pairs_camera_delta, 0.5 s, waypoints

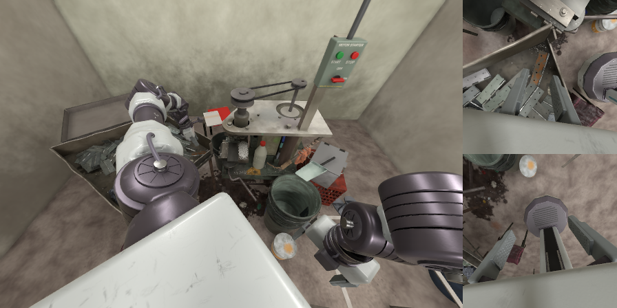R 212 261 393, 0 66 75, 56 62 -55, 104. L -207 -70 926, 24 60 77, 23 73 -64, 39. Camera 946, 0 -66 -75

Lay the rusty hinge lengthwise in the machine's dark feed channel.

R: position x=+0 y=+17 z=+19 | L: position x=+0 y=+16 z=+19 rotation rx=+0.0 ry=-0.3 rz=-0.1
